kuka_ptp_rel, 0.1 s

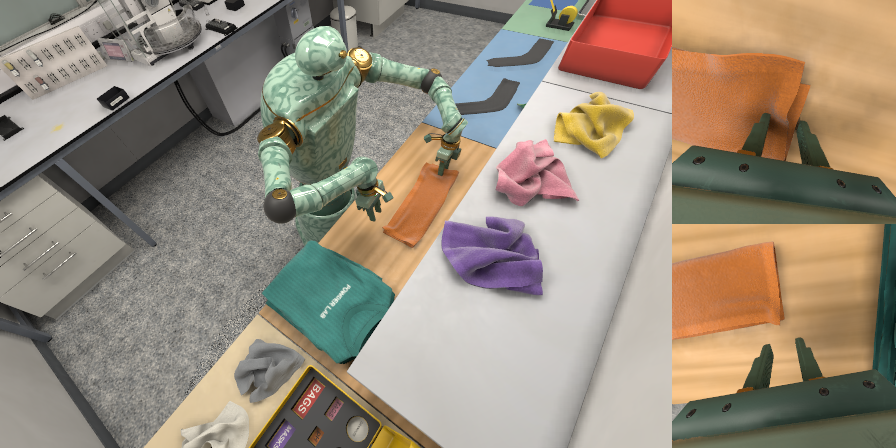R joints 116 49 -111 129 -125 89 51, 437 -189 96, 17 0 -98, 7 -100 1, 32. L joints 75 40 -71 96 108 -108 -94, 525 186 15, 0 -10 -99, 1 99 -10, 38. Torso joints 245. Base. Camera 817 -756 1054, -41 39 -82, 81 58 -12

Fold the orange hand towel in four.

L: GRIP(26.2)
